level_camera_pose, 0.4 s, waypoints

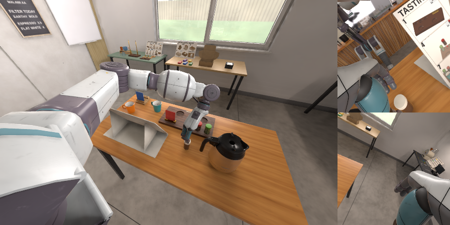R 679 149 -169, 0 100 0, 63 0 77, 119, tips 21 -14 152, 30 130 154, 6 130 155. L 117 519 404, 1 100 2, 57 -2 82, 52, tips 22 -22 153, 30 -94 155, 5 -95 155. Base. Head 39 41. Camera 1448, 0 66 75, 100 0 0
R670537208500600500563500577119t500500500i500500500m500500500 L529630351501600502557498582052t500500500i500500500m500500500 B500500500 E500500

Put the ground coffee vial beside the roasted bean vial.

L528631349500600500558500582052t500499500
